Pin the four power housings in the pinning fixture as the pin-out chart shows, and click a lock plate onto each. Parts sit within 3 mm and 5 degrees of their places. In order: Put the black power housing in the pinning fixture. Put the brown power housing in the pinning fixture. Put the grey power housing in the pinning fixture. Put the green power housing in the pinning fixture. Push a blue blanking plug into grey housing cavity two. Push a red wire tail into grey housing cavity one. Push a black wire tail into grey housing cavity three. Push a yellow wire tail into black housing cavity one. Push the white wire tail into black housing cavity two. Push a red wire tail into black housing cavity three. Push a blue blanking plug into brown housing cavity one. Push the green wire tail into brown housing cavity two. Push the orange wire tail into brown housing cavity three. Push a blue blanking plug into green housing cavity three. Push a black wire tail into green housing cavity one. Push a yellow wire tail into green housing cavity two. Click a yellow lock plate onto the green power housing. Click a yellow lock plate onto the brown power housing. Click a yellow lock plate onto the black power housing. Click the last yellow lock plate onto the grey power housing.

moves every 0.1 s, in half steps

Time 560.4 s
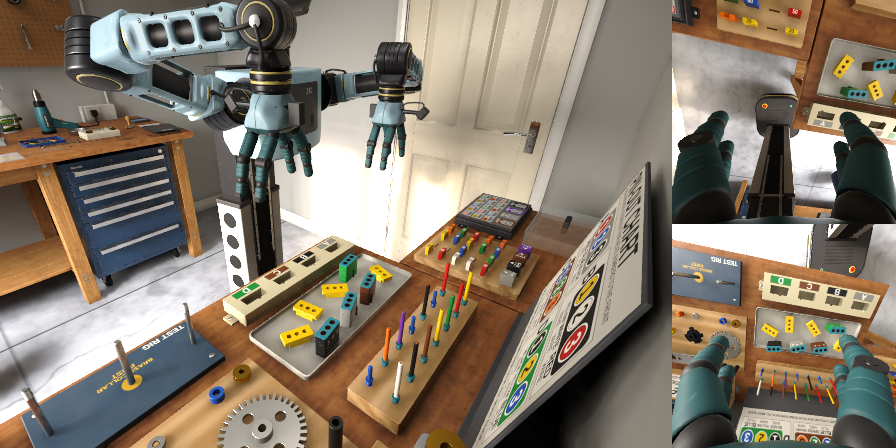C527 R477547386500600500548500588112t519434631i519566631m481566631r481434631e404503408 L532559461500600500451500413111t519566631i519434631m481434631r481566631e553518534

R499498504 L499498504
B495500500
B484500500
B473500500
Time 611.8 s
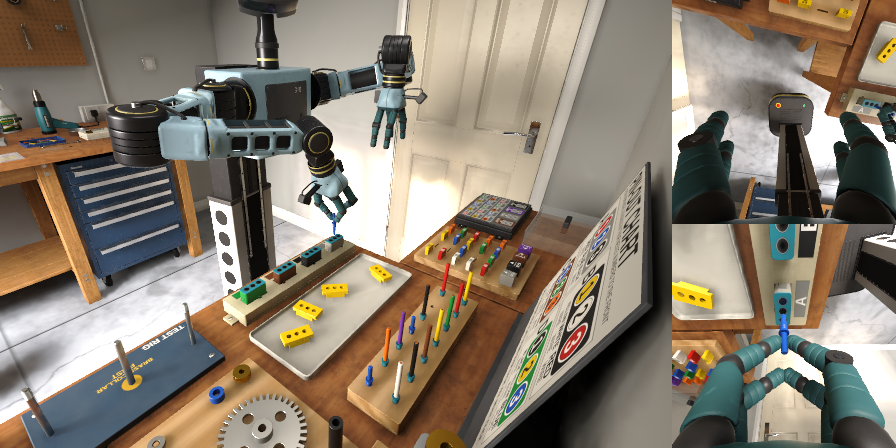C527 R503589444526591532423500563001t519492631i519509632m481505624r481495624e418533399 L538554493500600500451500413111t519566631i519434631m481434631r481566631e551515566

R503512503
R503508503
hold
hold
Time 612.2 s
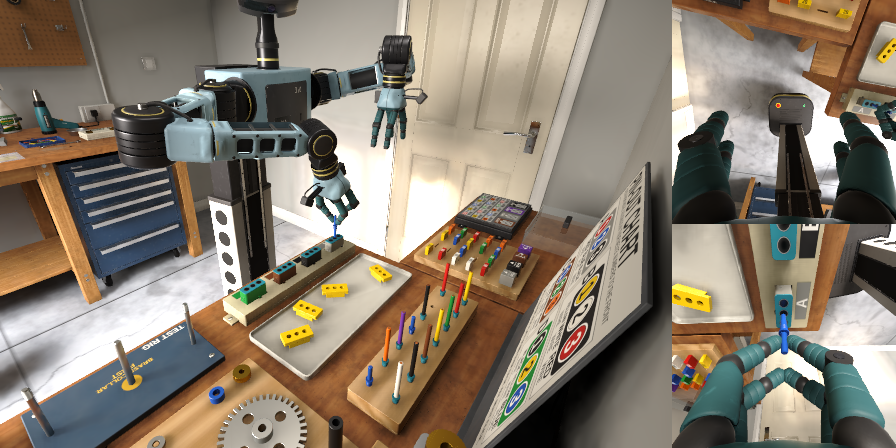C527 R504591445524592532423498564001t519492631i519509632m481505624r481495624e420533398 L538554493500600500451500413111t519566631i519434631m481434631r481566631e551515566

R498500502
hold
R498504502
R498522502
R498542502502500498500
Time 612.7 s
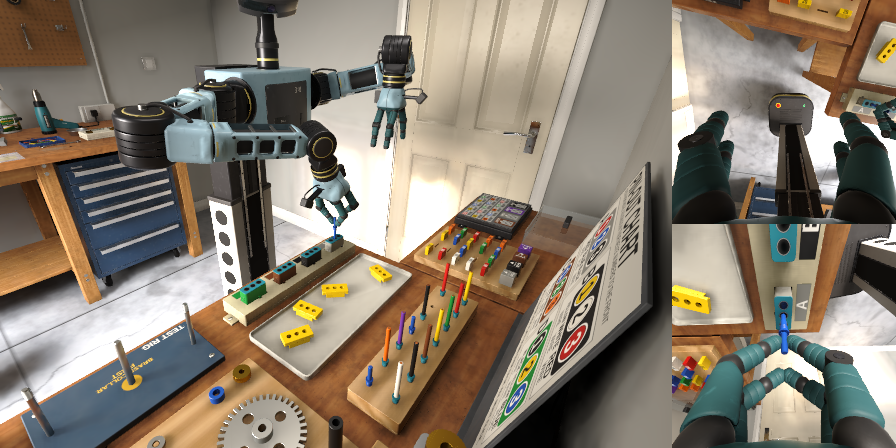C527 R504593444524592532423498563001t519492631i519509632m481505624r481495624e420534398 L538554493500600500451500413111t519566631i519434631m481434631r481566631e551515566

R498540502
R500526502
R500512502500500500500t500500501i500499500m500482487r500518487
Rt500495503
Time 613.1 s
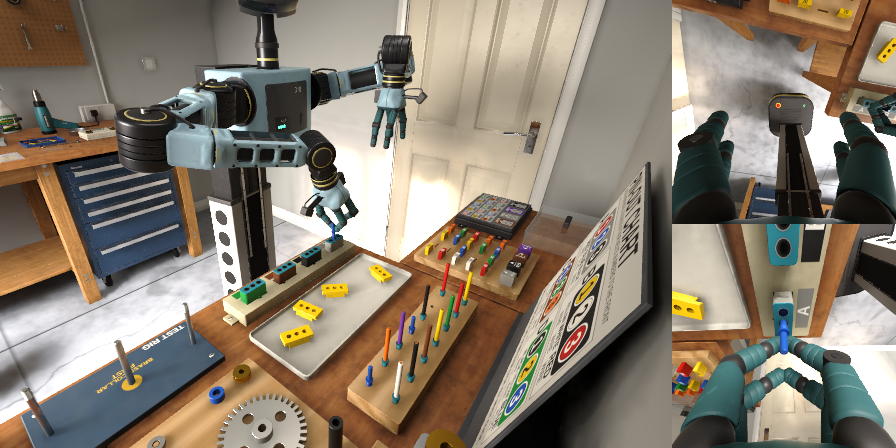C527 R504597445524591533423498563000t518494630i519505630m481505624r481495624e420535398 L538554493500600500451500413111t519566631i519434631m481434631r481566631e551515566

R498504500t500493504i500506503
Rt501493503i500507503
Rt501496500i500506502
Rt500502498i500501500m500482487
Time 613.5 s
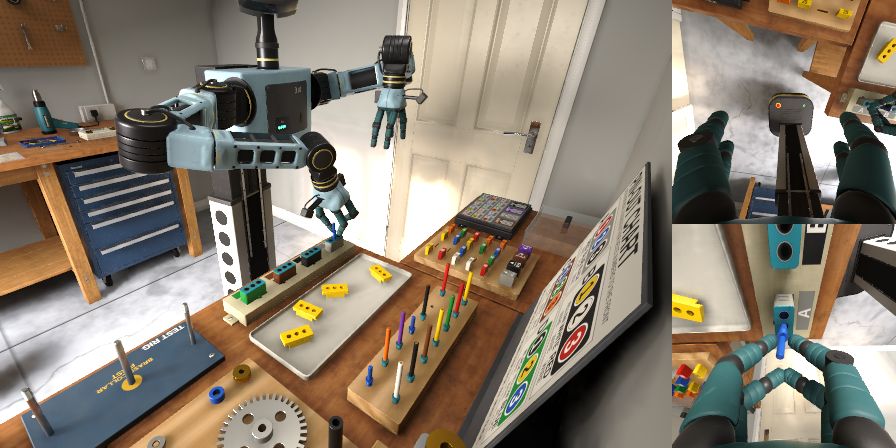C527 R504597444524591533423498563009t519487633i519512633m481505624r481495624e420535398 L538554493500600501451500413111t519566631i519434631m481434631r481566631e551515566

Rt500504498i500497499
Rt500496498i500505498
Rt500491498i500507497
Rt499488497i500511497
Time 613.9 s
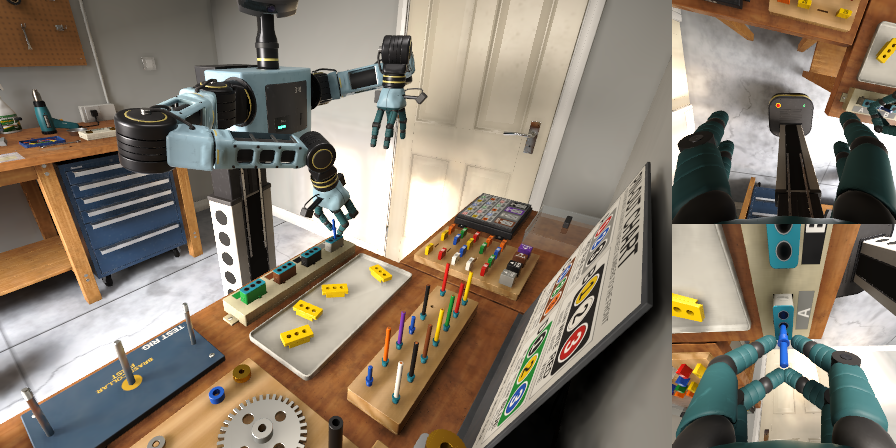C527 R504597444524591533423498563017t519483631i519516631m481505624r481495624e420535398 L538554493500600500451500413111t519566631i519434631m481434631r481566631e551515566

Rt500496500i500504499
Rt500501501i500499500
Rt500504501i500497501
hold
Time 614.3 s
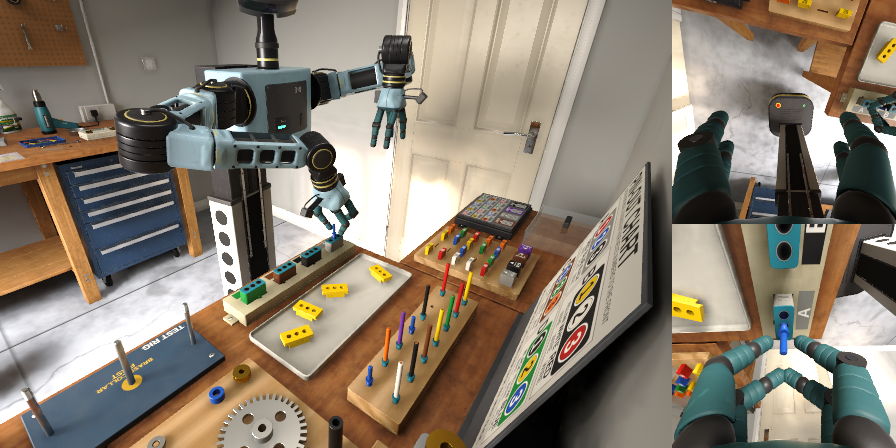C527 R504597444524591533423498563019t518482631i519518631m481505624r481495624e420535398 L538554493500600500451500413111t519566631i519434631m481434631r481566631e551515566

hold
Ri500499500
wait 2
R496490499
R492482492
R480482479
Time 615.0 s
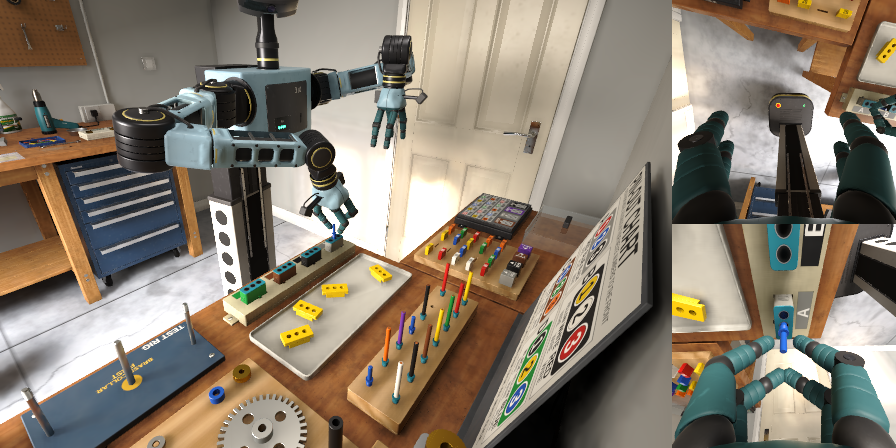C527 R503596444524591533423498563018t518483631i519517631m481505624r481495624e420535399 L538554493500600500451500413111t519566631i519434631m481434631r481566631e551515566

R471488467
R467494464
R470500469
R480504481
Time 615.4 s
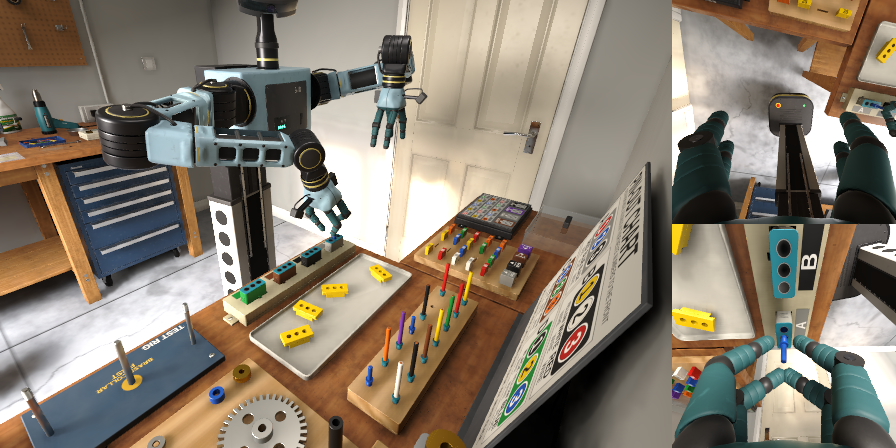C527 R499595438524591533423498563018t518483631i519517631m481505624r481495624e413534400 L538554493500600500451500413111t519566631i519434631m481434631r481566631e551515566

R490510492
R496514501
R501518506
R500518508
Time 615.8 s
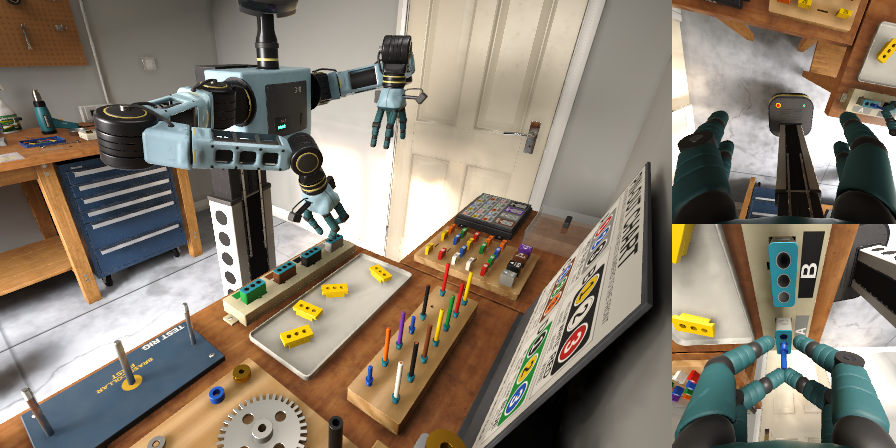C527 R498597438524591533423498563018t518483631i519517631m481505624r481495623e412534400 L538554493500600500451500413111t519566631i519434631m481434631r481566631e551515566

R501522506
R499524504r500518488
R500528502
R500528502
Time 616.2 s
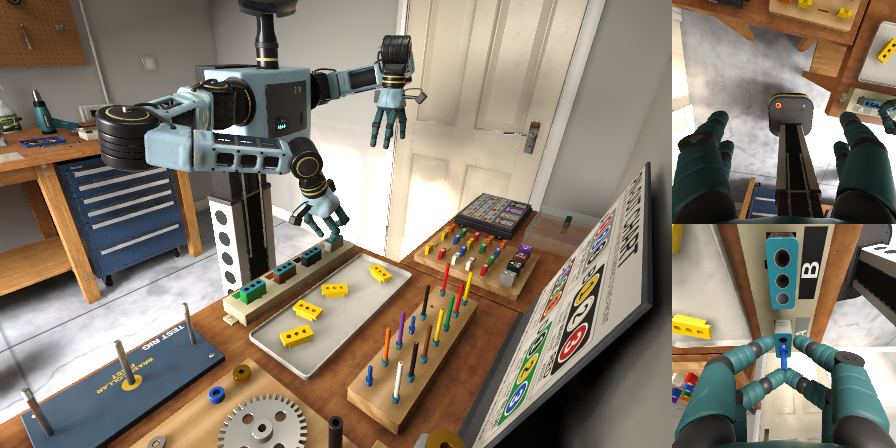C527 R498599438525591533423498563018t518483631i519517631m481505623r481495623e412535400 L538554493500600500451500413111t519566631i519434631m481434631r481566631e551515566

R498526502
hold
hold
hold
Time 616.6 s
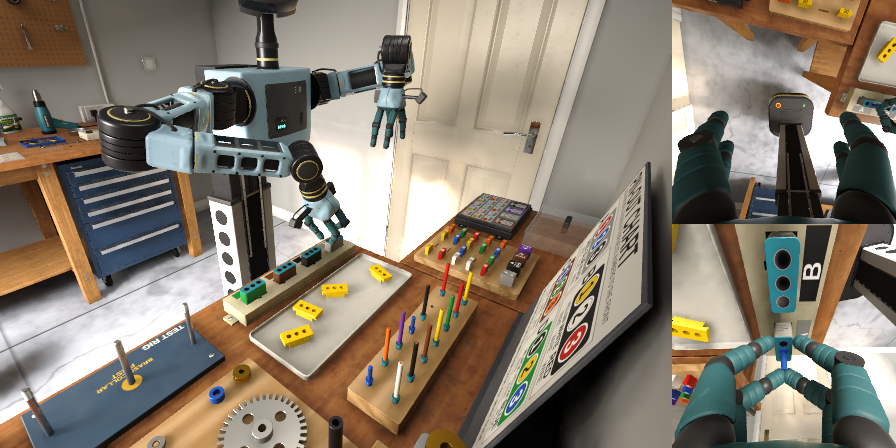C527 R499600438525591533423498563018t518483631i519517631m481505623r481495622e413535400 L538554493500600500451500413111t519566631i519434631m481434631r481566631e551515566

hold
R508480492500508502500t500499500i500501500m500506505r500493506
R525452479500518500500m500515508r500485508e509484496
R563434455503542497500r500485508
R599432432504566493500i500501500r500490504
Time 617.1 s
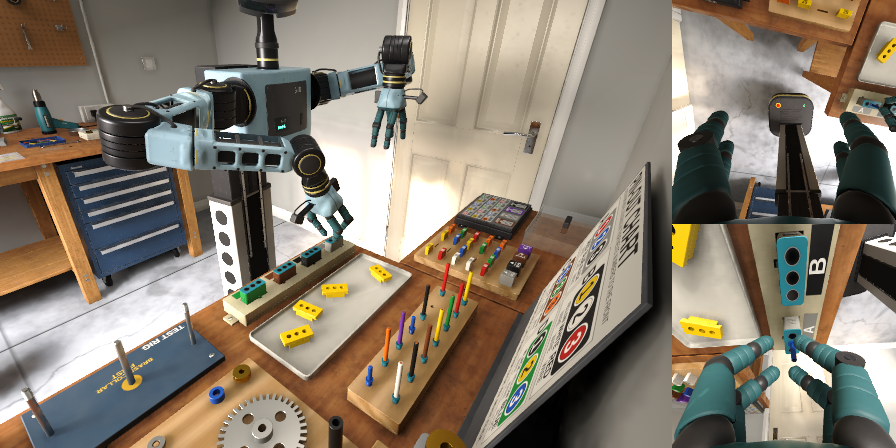C527 R502596435528591531428498570020t518482631i519518631m481515629r481485629e413534400 L538554493500600501451500413111t519566631i519434631m481434631r481566631e551515566

R625444415504584491500m500504502r500496502
R640454406505596489500
R645460401503600486500
R645462399502602484500e597490497
